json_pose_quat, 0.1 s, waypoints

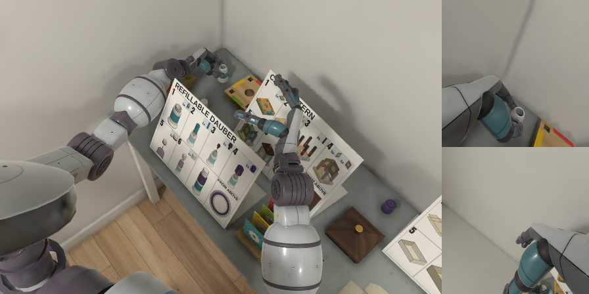R 662 -62 419, 24 97 7, 95 -25 17, 119, tips 21 -13 152, 30 130 154, 6 130 155. L 979 271 57, 44 -68 -58, -84 -54 0, 16, tips 21 -32 153, 23 -82 155, 8 -54 87. Base. Camera 74 -327 1191, 44 29 -85, 55 -83 0
{"right": {"position": [0.662, -0.062, 0.419], "rotation": [0.400, -0.499, -0.464, -0.613], "gripper": 0.119, "thumb": [0.021, -0.013, 0.152], "index": [0.030, 0.130, 0.154], "middle": [0.006, 0.130, 0.155]}, "left": {"position": [0.979, 0.271, 0.057], "rotation": [0.218, 0.780, -0.429, 0.400], "gripper": 0.016, "thumb": [0.021, -0.032, 0.153], "index": [0.023, -0.082, 0.155], "middle": [0.008, -0.054, 0.087]}, "base": [0.000, 0.000, 0.000]}

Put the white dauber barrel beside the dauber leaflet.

{"right": {"position": [0.661, -0.062, 0.419]}, "left": {"position": [0.978, 0.272, 0.057], "rotation": [0.216, 0.780, -0.429, 0.402], "gripper": 0.002, "thumb": [0.022, -0.043, 0.151], "index": [0.025, -0.070, 0.152], "middle": [0.008, -0.054, 0.082]}, "base": [0.001, 0.001, 0.000]}
